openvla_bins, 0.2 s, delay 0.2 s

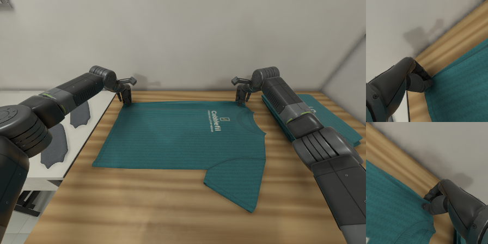R 295 -105 727, 0 71 70, 0 -70 71, 1, tips 14 35 125, 20 52 126, 2 51 126, -12 47 122, -28 48 109. L -288 -106 729, 0 71 70, 0 70 -71, 0, tips 17 -39 124, 17 -54 126, 4 -49 125, -13 -47 122, -28 -48 110. Base. Head 0 35. Camera 464, 0 -71 -70

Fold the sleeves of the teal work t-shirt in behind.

128 124 131 130 129 127 0 126 105 135 129 148 133 127 146 131 128 140 128 127 141 129 128 124 131 128 128 128 0 126 151 135 129 108 133 128 113 130 127 114 129 127 115 129 128 128 128 128 128
